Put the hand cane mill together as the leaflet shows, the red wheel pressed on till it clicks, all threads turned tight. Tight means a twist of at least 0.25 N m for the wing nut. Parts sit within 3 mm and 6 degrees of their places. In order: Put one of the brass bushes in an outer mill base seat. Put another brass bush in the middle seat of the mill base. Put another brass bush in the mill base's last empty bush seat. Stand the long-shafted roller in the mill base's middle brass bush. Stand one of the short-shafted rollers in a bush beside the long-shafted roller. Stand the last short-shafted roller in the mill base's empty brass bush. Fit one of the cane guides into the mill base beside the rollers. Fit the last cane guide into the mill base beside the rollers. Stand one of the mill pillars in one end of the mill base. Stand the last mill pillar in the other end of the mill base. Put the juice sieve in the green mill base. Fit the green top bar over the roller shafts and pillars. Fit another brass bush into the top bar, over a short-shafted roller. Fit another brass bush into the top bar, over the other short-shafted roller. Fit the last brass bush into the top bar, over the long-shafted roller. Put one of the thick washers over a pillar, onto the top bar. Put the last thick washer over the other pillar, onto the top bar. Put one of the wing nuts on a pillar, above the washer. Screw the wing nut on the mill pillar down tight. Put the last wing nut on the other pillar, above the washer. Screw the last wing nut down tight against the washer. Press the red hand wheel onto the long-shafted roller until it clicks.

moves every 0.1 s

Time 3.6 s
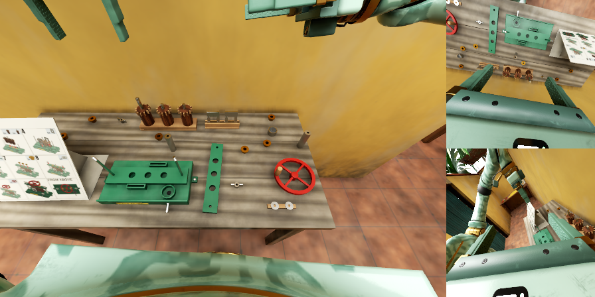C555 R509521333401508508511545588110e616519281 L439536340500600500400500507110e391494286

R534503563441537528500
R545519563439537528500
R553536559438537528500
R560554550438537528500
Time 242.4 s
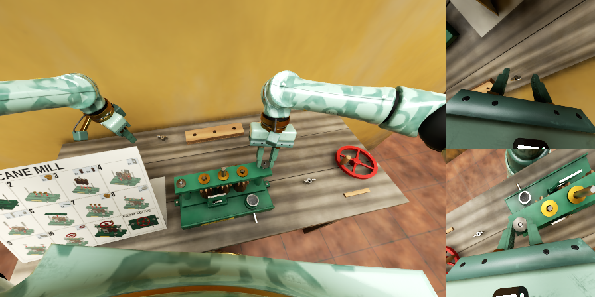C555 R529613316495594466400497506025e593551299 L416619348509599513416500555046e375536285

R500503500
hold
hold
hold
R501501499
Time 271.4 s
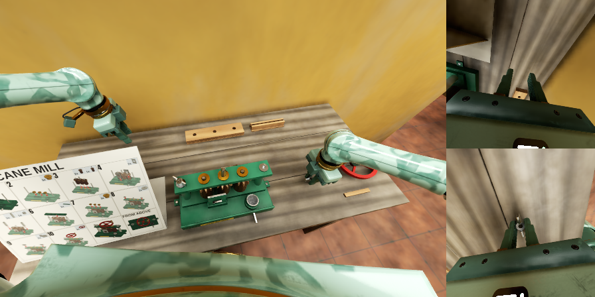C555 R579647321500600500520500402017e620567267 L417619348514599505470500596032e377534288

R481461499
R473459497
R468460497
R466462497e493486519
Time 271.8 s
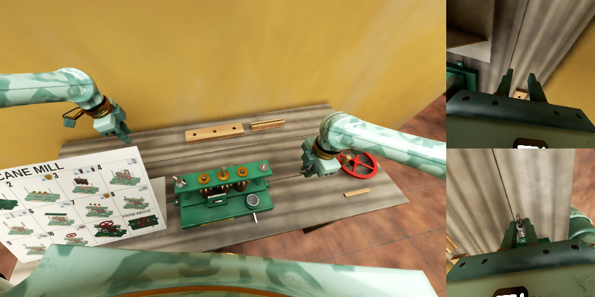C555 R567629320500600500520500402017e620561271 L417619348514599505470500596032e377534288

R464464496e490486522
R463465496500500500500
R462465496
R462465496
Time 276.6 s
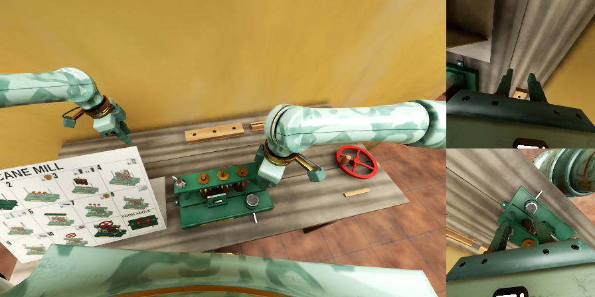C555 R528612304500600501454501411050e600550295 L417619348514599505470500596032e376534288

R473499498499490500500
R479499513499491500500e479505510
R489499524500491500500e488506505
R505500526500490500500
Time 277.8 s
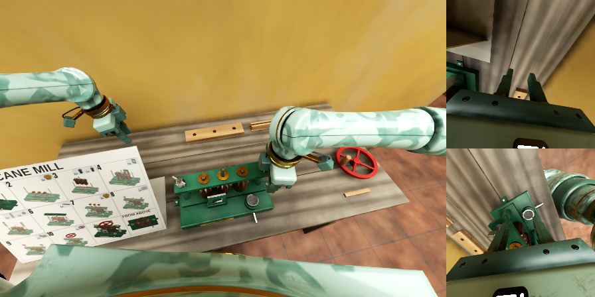C555 R530612303500600501495501400050e602552293 L417618348514599505470500596032e377534288

R474499505499490500500
R483499519499491500500
R495499527500491500500
R511500526500490500500
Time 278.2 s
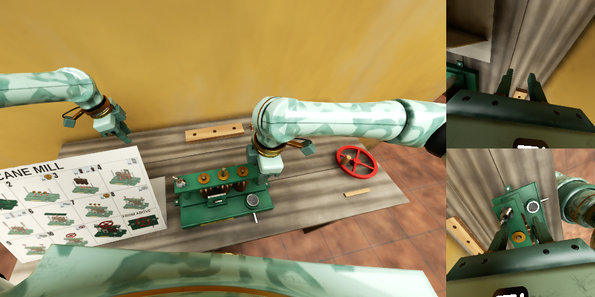C555 R525611311500600500510500400050e595553298 L417618348514599505470500596032e377534288

R523500520501490500500e517505488
R530500506501491500500
R531500492501491500500
R521500479500491500500
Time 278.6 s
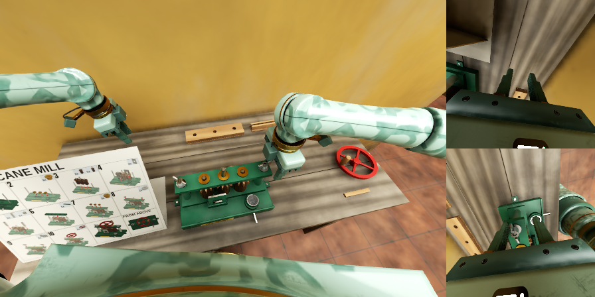C555 R536612312500600501524501403050e604554291 L417619348514599505470500596032e377534288

R507499472500491500500
R491500474500491499500
R480500482500491499500
R475499497499491500500
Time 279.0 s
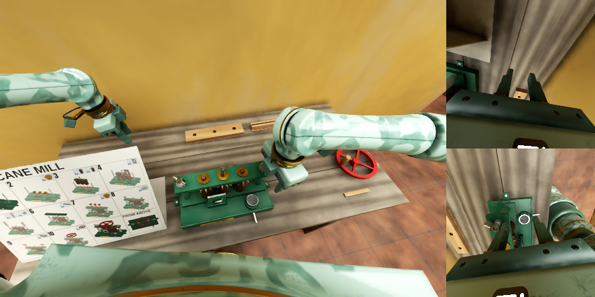C555 R532612303500600501537501407050e604555291 L417619348514599505470500596032e377534288

R476499511499490500500
R486499523500490500500
R500500529500491501500
R515500526500491501500
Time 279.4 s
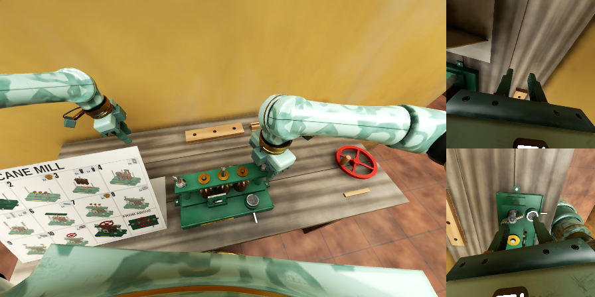C555 R528612313500600500550500413050e598556295 L417619348514599505470500596032e377534288

R526500516500491500500e518504487
R530500501501491500500e523503483
R527500487501491500500e525502481
R515499477500490500500
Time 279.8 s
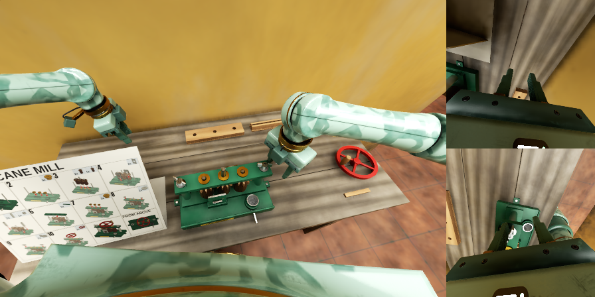C555 R539612312500600501561501421050e606556288 L417619348514599505471500596032e377534288

R502499473500490499500
R487500478500491499500
R476500488499491500500
R473499503499490500500
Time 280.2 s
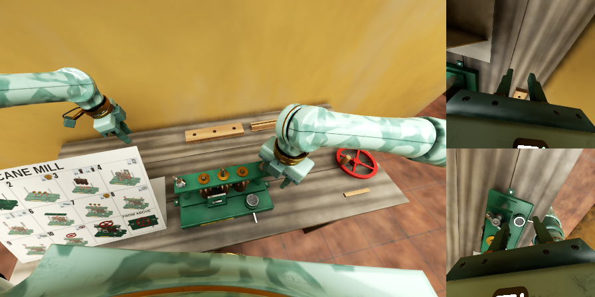C555 R533612305500600500572500431050e605557290 L417619348514599505470500596032e377534288

R478499518500490500500
R491499527500491501500
R505499529500491501500
R519500521500491500500
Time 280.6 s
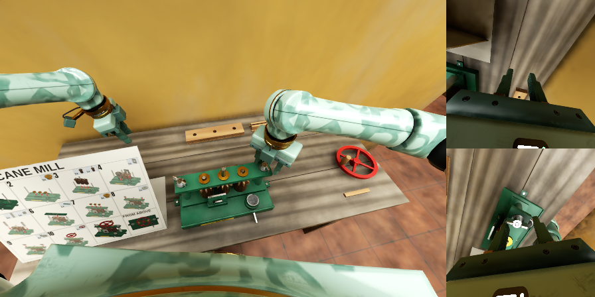C555 R531611316500600500581500442050e599558293 L417619348514599505470500596032e377534288

R524501511500491500500
R503503500501491500500
R479505494501491500500
R477504495
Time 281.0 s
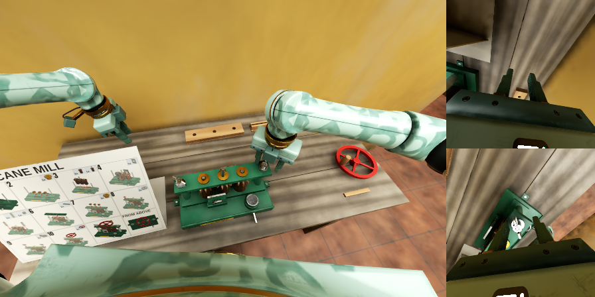C555 R530613316500600500588500453050e599559293 L417619348514599505470500596032e377534288

hold
R500500499500500500500
R502499499500500500460
R500499499500500500460
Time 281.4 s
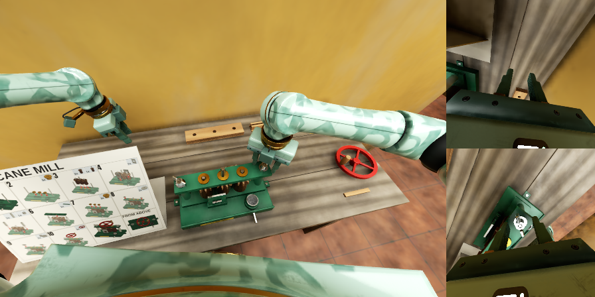C555 R529613316500600500588500453032e597560294 L417619348514599505470500596032e377534288

R499499500500500500460
R500500500500500500482
hold
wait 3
R500500500500522500500e500500500
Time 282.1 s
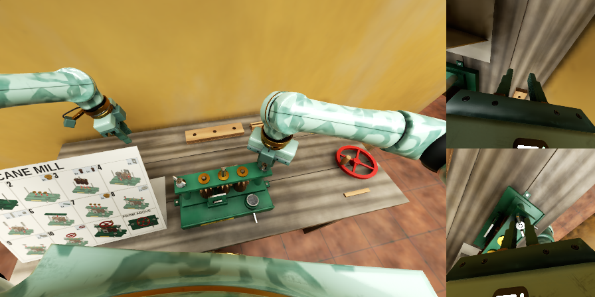C555 R529613316500600500588500453017e598560294 L417619348514599505470500596032e377534288

R500500500500544500500
R500500500501551500500
R500500500501552500500
R500500499501552500500
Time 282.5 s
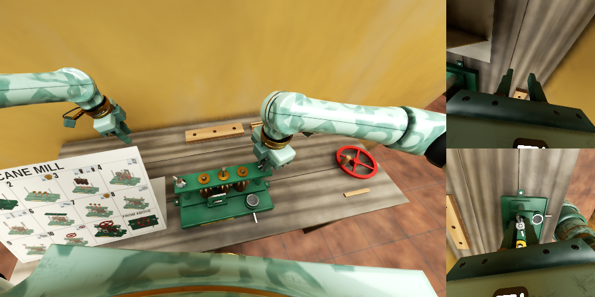C555 R529613316500600500537500407017e598556295 L417619348514599505470500596032e377534288

R500500499501552500500
R500500499500553500500e500493502
R500500499500549500500
R500500499500531500500
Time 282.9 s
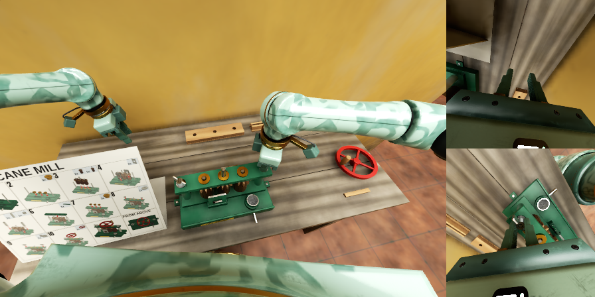C555 R529613316500600501463501407016e598553296 L417619348514599505470500596032e377534288

R500500499500513500500
hold
hold
R500500499500501500516
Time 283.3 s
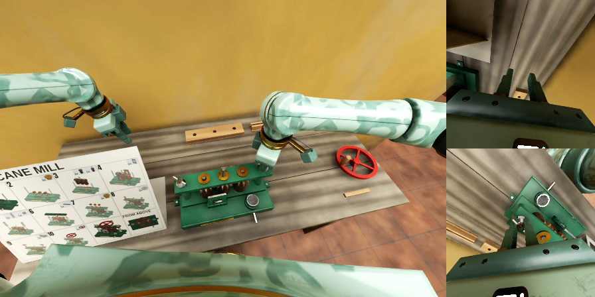C555 R529613316500600501455501411016e598552296 L417619348514599505470500596032e377534288

R500498500500500500500
R500490500
R503481501
R518479505500504500500
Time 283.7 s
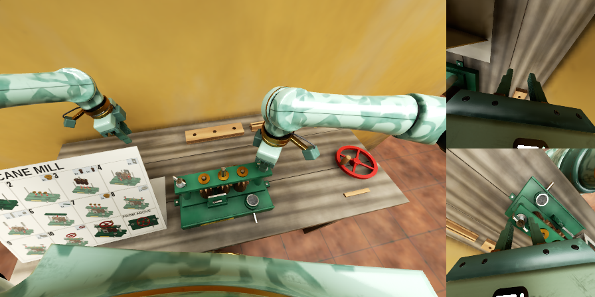C555 R530609316500600501455501411032e598549296 L417619348514599505470500596032e377534288

R534482508500509500517
R547493511500512500500
R552504512500513500500
R552511513500513500500
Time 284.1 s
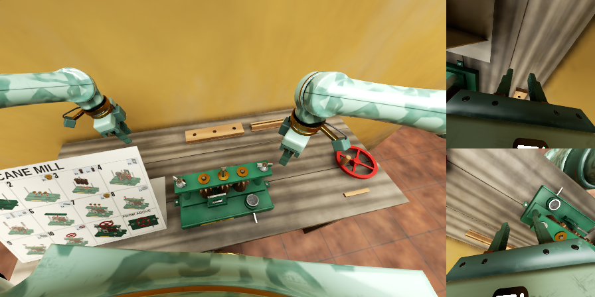C555 R548606321500600501441500419049e611546287 L417619348514599505470500596032e377534288

R552513513500513500500
R552515512500513499500
R552515512500513499500
R552515512500513500500
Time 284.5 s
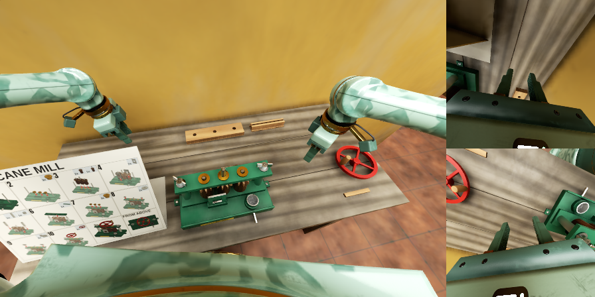C555 R570612326500600501426500432049e621548276 L417619348514599505470500596032e377534288

R551516512500513500500
R551516512500513499500
R550515512500512499500
R551515512500512500500
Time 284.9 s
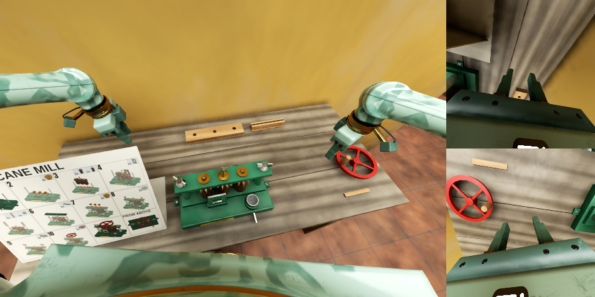C555 R593619332500600500415500448049e625549269 L417619348514599505470500596032e377534288

R551515512500513500500
R550517512500513500500
R549518512501513499500
R548522512501512499500
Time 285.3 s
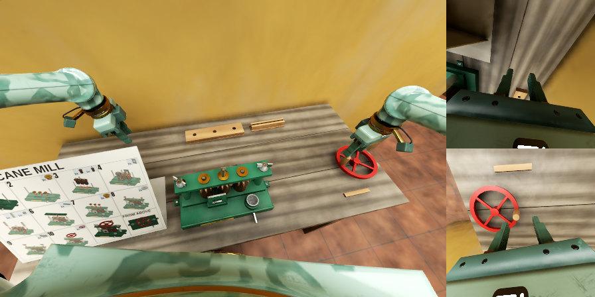C555 R615627337500600500406499465049e625552269 L417619348514599505470500596032e377534288

R544524512500511500500
R533527509500509500500
R522528505501506499500
R510522503501503499500
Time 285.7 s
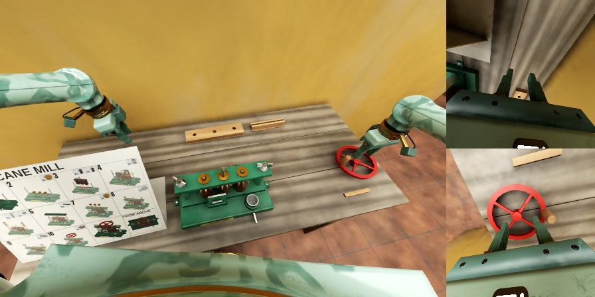C555 R631638341499600500402499478049e619558274 L417619348514599505470500596032e377534288

R502514501
R498507501
R499504500
hold
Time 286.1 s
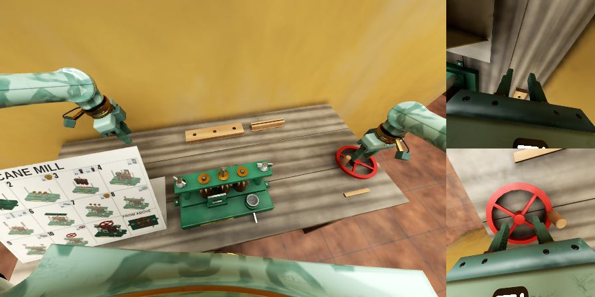C555 R631642341500600500402500479049e617561276 L417619348514599505470500596032e377534288

hold
hold
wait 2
R501505501500500500494
R501511501
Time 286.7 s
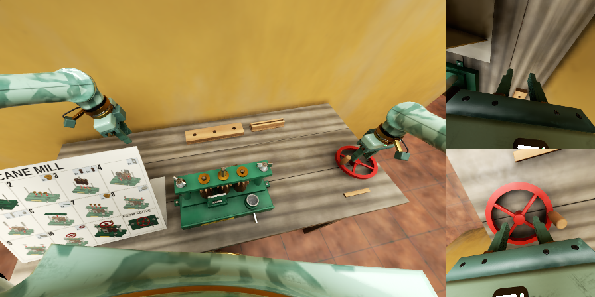C555 R632643342500600500402500479043e616561276 L417619348514599505470500596032e377534288

R501514501
R501515500
R500513499
R499510499
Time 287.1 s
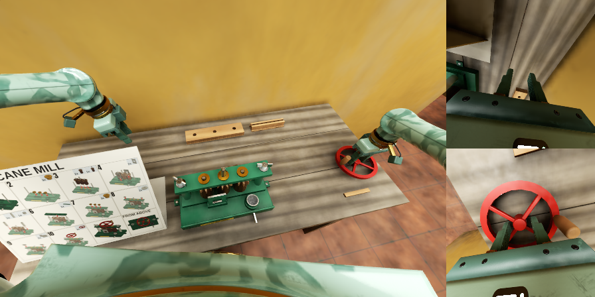C555 R632650342500600500402500479043e612565279 L417619348514599505470500596032e377534288

R500505500
hold
hold
R500499499500500500460
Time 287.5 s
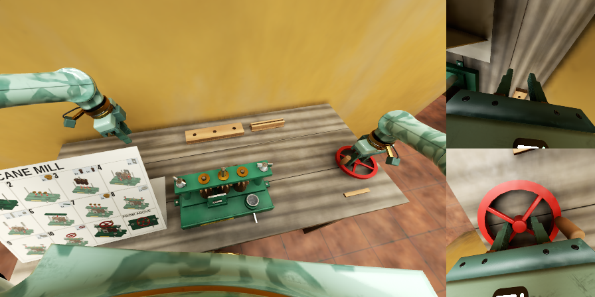C555 R632651342500600500402500479043e611566279 L417619348514599505470500596032e377534288

R500499499500500500460
R500500500500500500467
hold
R500498500
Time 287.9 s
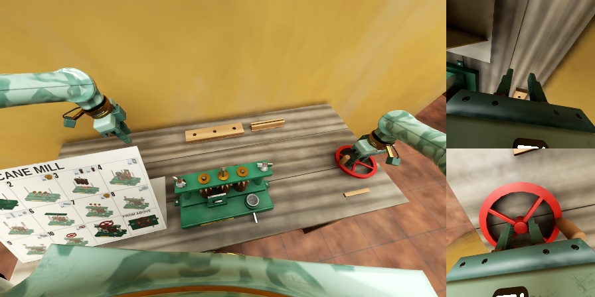C555 R632651342500600500402500479031e611566279 L417619348514599505470500596032e377534288

R499490500
R497479499500498500500
R489470497500492500500
R481467495500485501500
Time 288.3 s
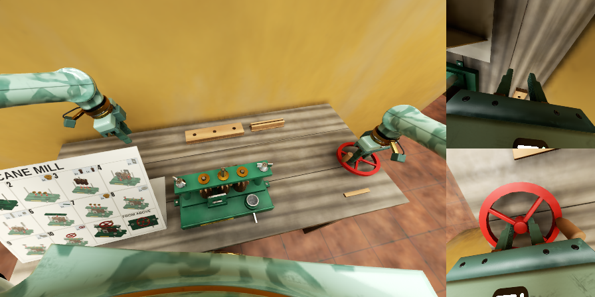C555 R629644341500600500403500474031e617562275 L417619348514599505470500596032e377534288

R477471494500482501500
R475477494500481501500e512485490
R474482493500481501500
R474484493500481501500
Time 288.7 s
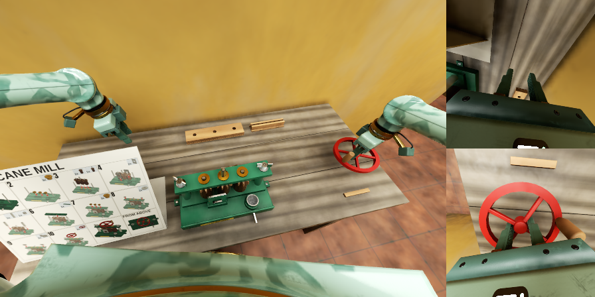C555 R619634339500600501414500448031e623556270 L417619348514599505470500596032e377534288

R474486493499481500500
R474487494499481500500
R474488494500481501500
R474489493500481501500
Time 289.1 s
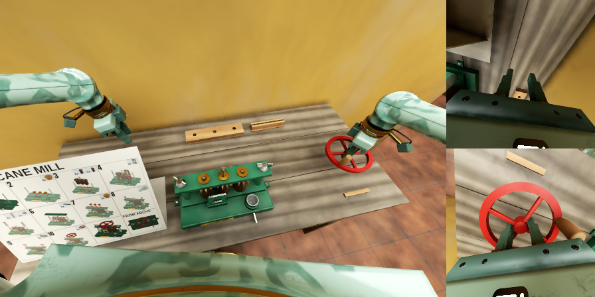C555 R608628336500600500433500426031e624554268 L417619348514599505470500596032e377534288

R475489493500481500500
R475489494500481500500
R474489494500481501500
R474490493500482501500
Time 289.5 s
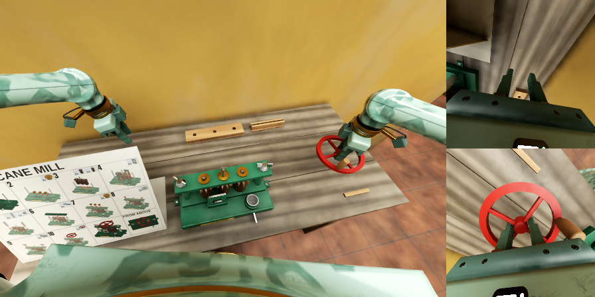C555 R596624333500600501457501410031e624553268 L417619348514599505470500596032e377534288

R474490493499482500500
R474489494499481500500
R474489494500481500500
R475490493500481501500
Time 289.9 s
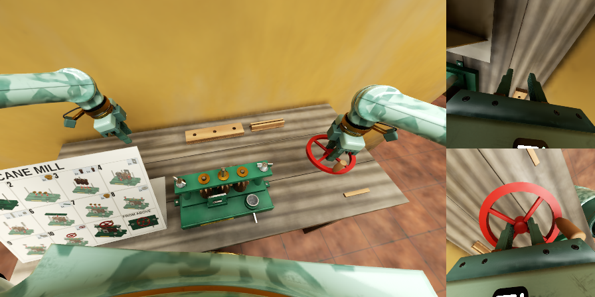C555 R585620330501600500484500401031e623552270 L417619348514599505470500596032e377534288

R475490493500482501500
R474490493500482500500
R474490493500481500500
R474489493499481500500
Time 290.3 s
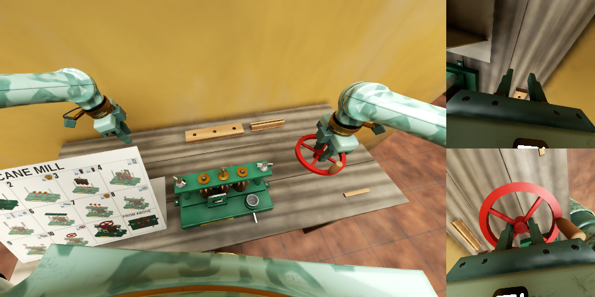C555 R574616327500600501512501401031e621552274 L417619348514599505470500596032e377534288

R474489494499482500500
R474490494500482501500
R475490493500481501500
R475490493500481500500
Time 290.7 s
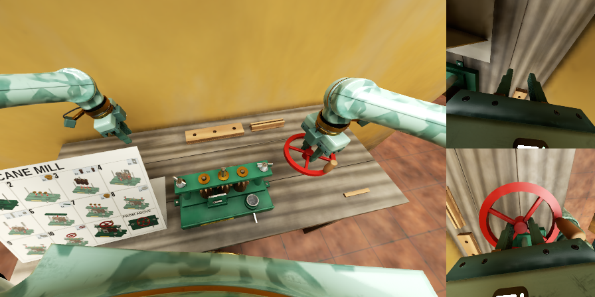C555 R563612325500600500539500408031e618552278 L417619348514599505470500596032e377534288

R474490493500481500500
R474489493500481500500
R474489494500482500500
R474490493500482501500
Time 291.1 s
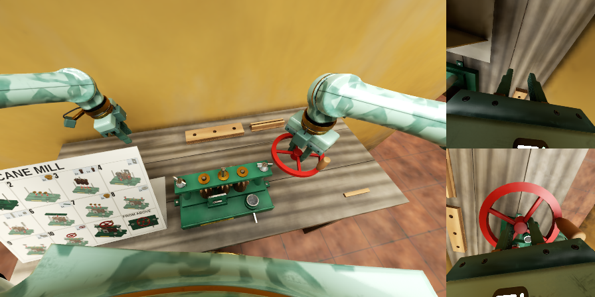C555 R552608322500600500564500423031e613551284 L417619348514599505470500596032e377534288

R474490493500481501500
R474489493500481500500
R474489493499482500500
R475490494499482500500
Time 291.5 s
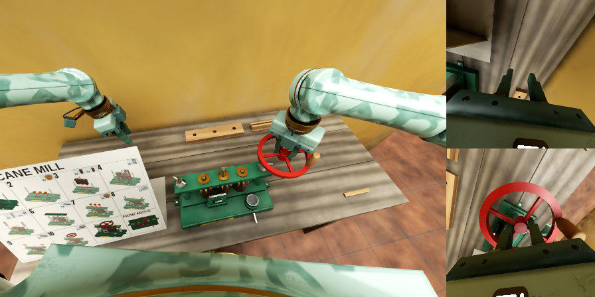C555 R540603319500600500583500444031e606551290 L417619348514599505470500596032e377534288

R475490494500481500500
R474489493500481501500
R474489493500481501500
R474490493500482500500
